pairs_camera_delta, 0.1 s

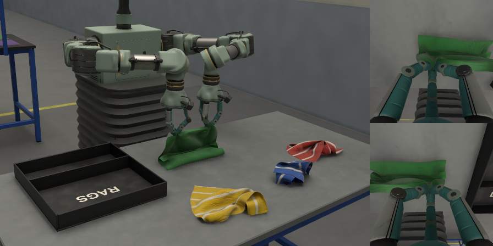R -39 26 1490, -4 94 34, -100 -1 -8, 0, tips 0 -15 144, 6 -1 145, -3 0 145. L 85 0 1579, -4 94 34, -35 31 -88, 1, tips 0 13 144, 8 1 145, -4 0 146. Base. Camera 655, 4 -94 -34

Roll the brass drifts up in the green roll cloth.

R: position x=+12 y=+13 z=-15 rotation rx=-0.4 ry=-0.2 rz=-0.1 grip=+24 thumb thumb_x=+0 thumb_y=+19 thumb_z=-11 index index_x=-30 index_y=-13 index_z=-26 middle middle_x=+27 middle_y=-14 middle_z=-24 | L: position x=+12 y=+13 z=-15 rotation rx=+0.1 ry=+0.3 rz=-0.2 grip=+24 thumb thumb_x=+0 thumb_y=-19 thumb_z=-11 index index_x=-31 index_y=+13 index_z=-25 middle middle_x=+30 middle_y=+15 middle_z=-27 | base forward=+0 left=+0 turn_left=+0.0
